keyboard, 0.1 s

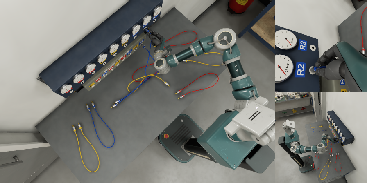R 70 996 573, -69 1 73, 67 41 62, 0, tips 12 38 126, 22 54 126, 6 52 123, -10 40 66, -21 39 59. Base. Camera 1322, 0 97 22, 100 0 0

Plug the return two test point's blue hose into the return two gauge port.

> a1 thumb -1 -4 1 index 0 2 0 middle -1 0 -1
